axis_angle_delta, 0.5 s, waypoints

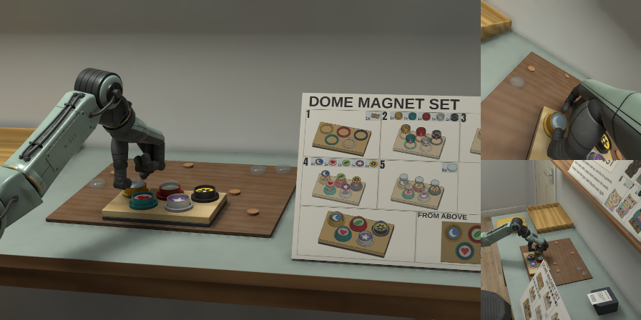R 529 -116 52, 0 1 -100, 98 -20 0, 23, tips 22 27 129, 23 86 131, 8 52 85, -13 48 75. Base. Camera -881 -771 622, 90 28 -32, 28 -96 -3

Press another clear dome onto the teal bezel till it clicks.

position: 3.0 5.1 1.1; rotation: -0.02 -0.07 1.00 1.3; gripper: 2.6; thumb: -0.1 -0.2 0.0; index: -0.1 0.2 0.0; middle: 0.0 0.1 0.4; ring: 0.0 0.0 0.3
